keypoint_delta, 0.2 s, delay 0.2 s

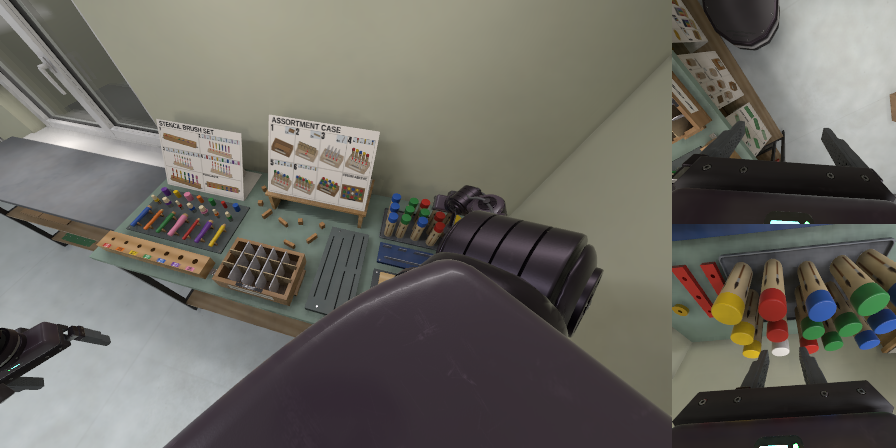R 394 661 542, 14 83 54, -97 0 26, 42. L -557 564 49, 0 100 0, -76 0 -65, 110. Base. Head -41 54. Camera 1632, 0 81 58, 100 0 0

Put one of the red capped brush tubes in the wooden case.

R514511505500499499500500499 L500500500499501500499500500 B500500500
